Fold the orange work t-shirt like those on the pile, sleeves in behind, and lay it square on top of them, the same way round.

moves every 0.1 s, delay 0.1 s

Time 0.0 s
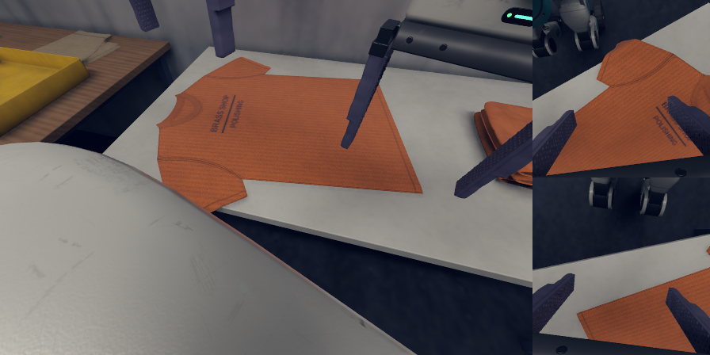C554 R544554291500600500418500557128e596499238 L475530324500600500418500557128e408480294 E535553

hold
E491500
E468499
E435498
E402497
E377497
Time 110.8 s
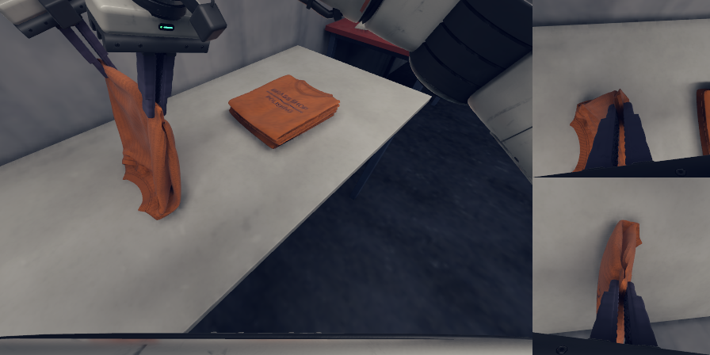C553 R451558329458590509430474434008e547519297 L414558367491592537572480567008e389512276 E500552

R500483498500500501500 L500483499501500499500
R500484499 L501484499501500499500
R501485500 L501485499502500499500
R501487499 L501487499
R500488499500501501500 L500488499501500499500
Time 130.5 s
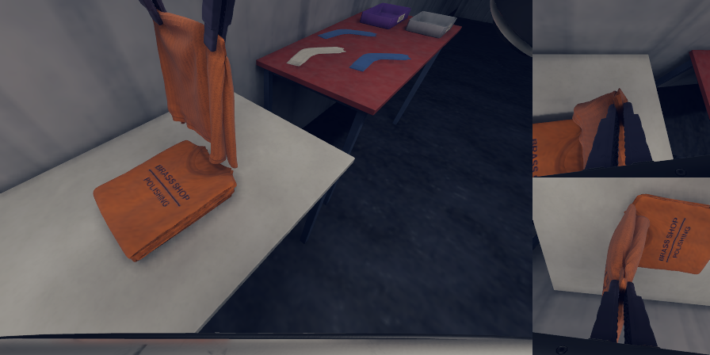C553 R478541355469590532428499430008e557509296 L442541394493582557566461564008e415506291 E500552

R506506504500500499500 L504506502
R506507504 L503506503501500499500
R506507503500499499500 L504507503
R505508503500499498500 L503508502501500499500
R505509503 L504509502
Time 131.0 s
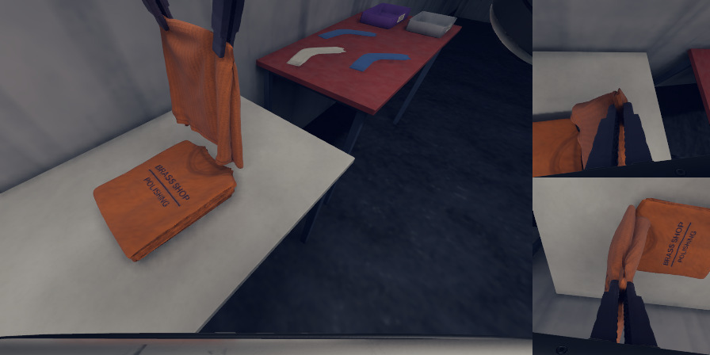C553 R481544357470590531428501430008e559511296 L444544395494581558566460564008e415508291 E500552

R504510503500500499500 L502510502500500499500
R504510502500500499500 L503511502500501499500
R503512501500500498500 L502512501
R501513501 L501514500500500499500
R500516500499500499500 L500516500
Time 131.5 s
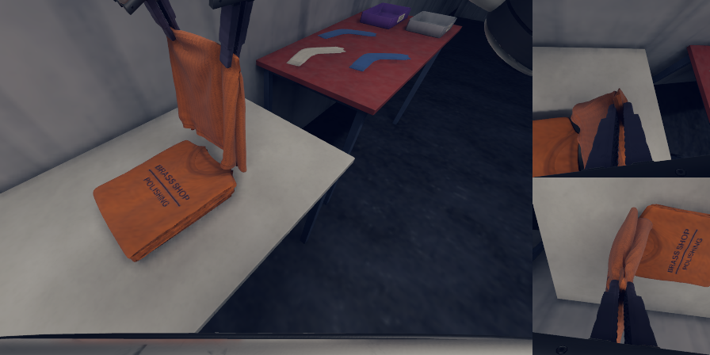C553 R483550358473591531428503430008e560513297 L446550396496581558566458563008e414511292 E500552

R501518500499500499500 L500518500500500499500
R501520500499500498500 L500519500
R500519499499500498500 L500520500500501499500
R500517499498500499500 L500516500499501499500
R500514499 L499513498
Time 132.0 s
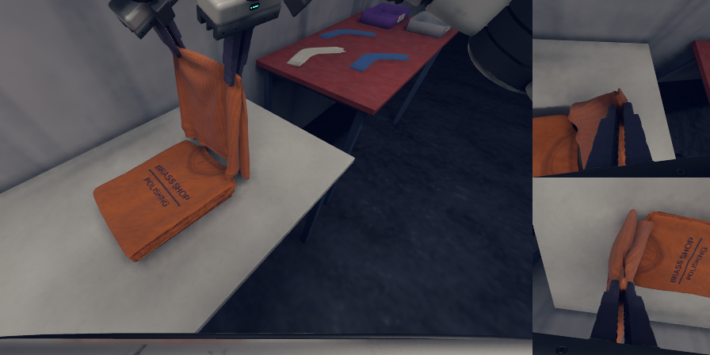C553 R483560358476592530428504430008e560517298 L446560396497581558565457563008e411515292 E500552

R497510496498500500500 L497510495498501499500
R492507491497500500500 L493508492498501499500
R487506487497500500500 L487506488497501499500
R484505484497500500500 L484505485497501499500
R481505481497499500500 L482504482497501498500
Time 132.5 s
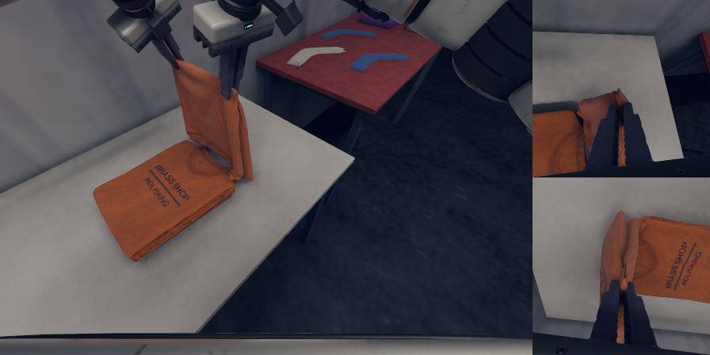C553 R480565355476594526428500431008e559520299 L442566393499584555566459563008e406517291 E500552

R480505480497499500500 L481505481497501498500
R480506480497500500500 L481506482497501499500
R481507481497500501500 L482507483497501499500
R482508482496500501500 L483508483
R482509483496500502500 L483510483
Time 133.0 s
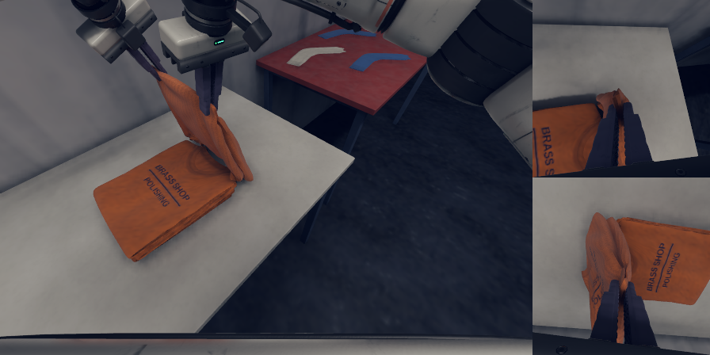C553 R470569345476595521428497430008e552520299 L432569384503586551566460564008e395519284 E500552

R482510483497499503500 L483511483498500500500
R483511483497499503500 L483512484498501500500
R483512483497500502500 L484512484
R483513483497500502500 L484513484499500500500
R483513484497500502500 L484513485
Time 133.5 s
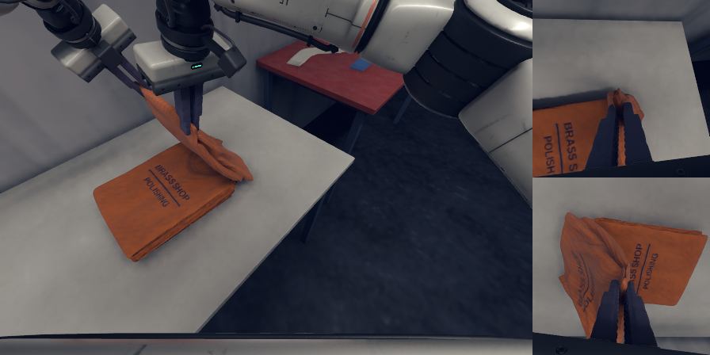C553 R460575335472595515429489431008e548524299 L423575374503587549567461564008e385522276 E500552

R485512485496500502500 L485513486498500500500e488503486
R486512486497499502500 L486512486
R486512487497499503500 L487511487
R487512487498500503500 L487512488
R488512488498500502500 L488512488
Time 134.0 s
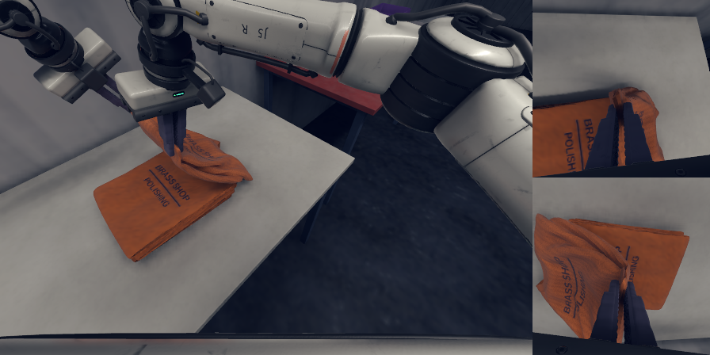C553 R452582328468594509430483431008e544529299 L415582367503588548567462564008e378525268 E500552

R489512489498500502500 L489512489
R490511490497500502500 L489511490
R490510490497500502500 L490511491
R490510491498500502500 L490511491
R491510491499500502500 L491510491
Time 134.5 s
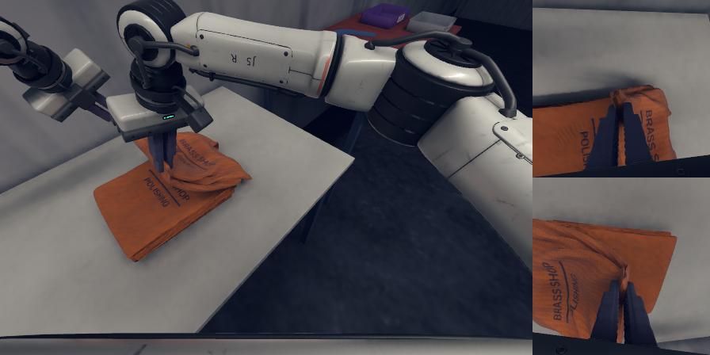C553 R446588322465594506430478432008e541533298 L410587362503588548567463564008e373529262 E500552

R492509492498500502500 L492509492
R493509493498500502500 L493509493
R494508494 L493508494
R494508494499499502500 L494508494
R495507495 L495507495
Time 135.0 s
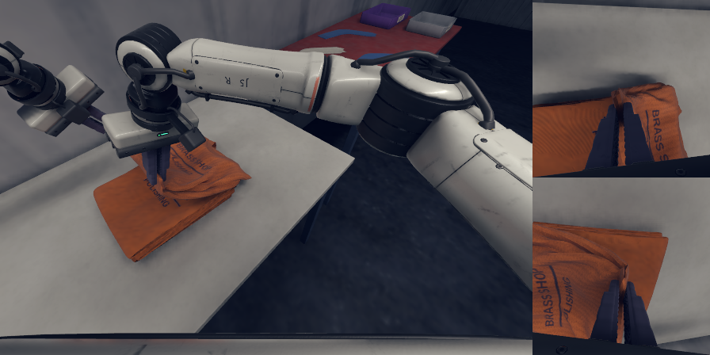C553 R441593318462593503430474433007e540536298 L405593357503588547567463564008e371531257 E500552

R498504497499500501500
R499500499
hold
hold
hold
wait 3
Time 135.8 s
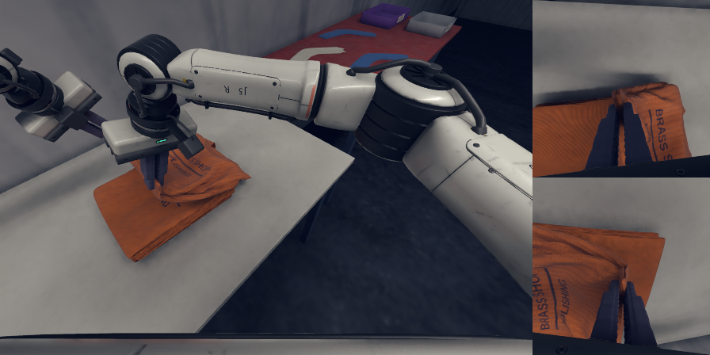C553 R440595316461592502431472433007e539538298 L404595356503588547567463564008e370532256 E500552

R501500500 L501500500
B500500502
R501500501 L502500501500501500500 B500500504
R501500501500501500500 L502500502 B500500505
R503500501 L503500502 B500500506
R504500502500501500500 L505500503 B500500508
